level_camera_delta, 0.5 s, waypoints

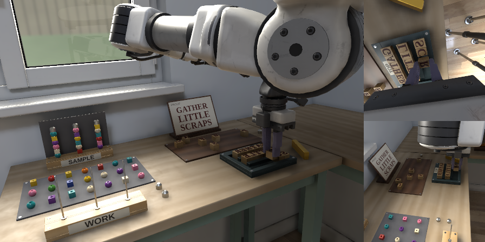R 232 294 681, 0 100 0, 44 0 -90, 25. Base. Camera 336, -2 27 96, 100 6 0

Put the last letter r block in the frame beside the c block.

R502511501500500500489 B500500500
